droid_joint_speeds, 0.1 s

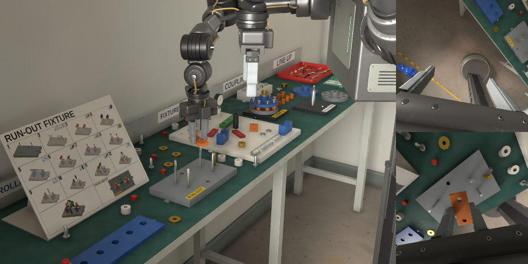R joints 87 14 -110 89 -70 -3 41, 519 -117 131, 0 0 -100, -82 -57 1, 31. L joints 145 47 -124 128 -76 33 164, 400 330 442, 0 0 -100, 0 -100 0, 110. Torso joints 885. Base. Camera 486 1482 781, 2 -93 -37, -100 -2 0

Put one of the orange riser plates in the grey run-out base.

[0.01, -0.53, -0.21, -0.83, 0.26, 0.32, -0.94, 1.00, -0.02, 0.00, 0.00, 0.01, 0.01, -0.02, 0.01, 0.00, 0.009, 0.000, 0.000, 0.00]
